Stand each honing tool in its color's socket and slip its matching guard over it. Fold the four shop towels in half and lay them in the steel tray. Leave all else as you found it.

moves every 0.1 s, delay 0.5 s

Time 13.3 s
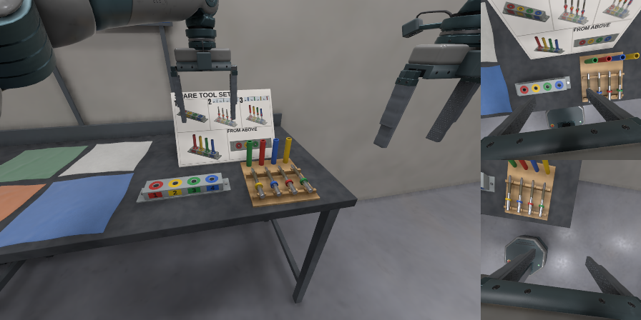C532 R592542339500600500598500520128e642494273 L480543378500600500598500520128e435493307 E489532

L499498498
hold
hold
L495499498
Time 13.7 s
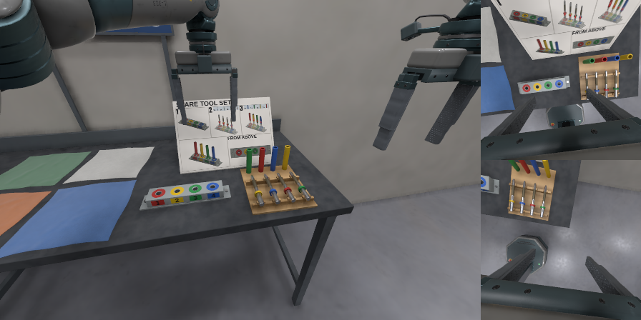C532 R592544339500600500598500520128e642495274 L480545378500600500598500520128e435493307 E489531

L490501498500500499500
L482503497501500497500
L473505496501500496500
L463507495501500495500
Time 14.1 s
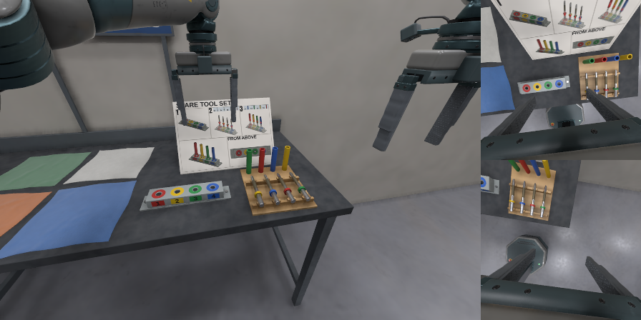C532 R592544339500600500598500520128e642495273 L480545378500600500598500520128e434493307 E489532

L454509495501500494500
L447512495502499492500e442507488
L442513494502499491500e438510485
L439514494502499491500e438513483
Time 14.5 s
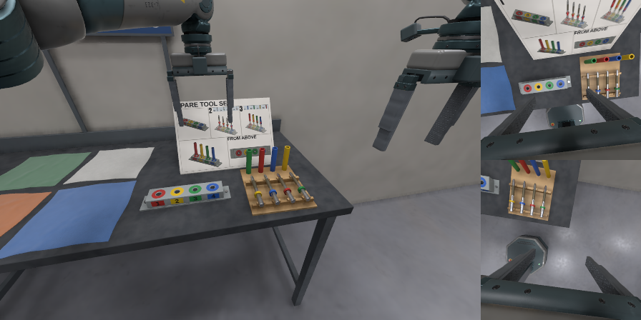C532 R592544339500600500598500520128e642495273 L476546378501600500598498520128e431493307 E489532

L438513493502500491500e441516483
L438514493501500492500e444519482
L438514493501500492500e447521481
L439515494502500492500e451523481
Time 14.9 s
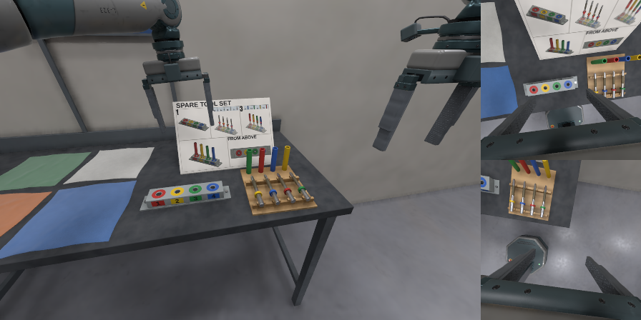C532 R592544339500600500598500520128e643495273 L461549377509600502597491521128e415494304 E489532

L439516494502499492500e454525481
L441520494502499492500e457527482
L444524494501500492500e461528483
L448530494501500492500
